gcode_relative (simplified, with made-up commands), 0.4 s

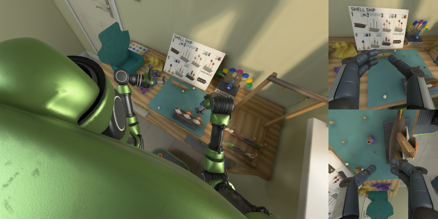R 491 33 953, 2 32 -95, -100 0 -2, 31, tips 0 -25 146, 12 24 147, -12 24 147. L 482 316 1065, 88 -15 -46, -17 -99 0, 21, tips 0 20 145, 12 -19 147, -12 -18 147. Base. Camera 84 35 1605, 37 24 -90, 55 -84 0

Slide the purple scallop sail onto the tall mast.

T1 G91 G1 X33.0 Y-6.6 Z-69.2 A0.2 B-0.3 C0.6 S31.0
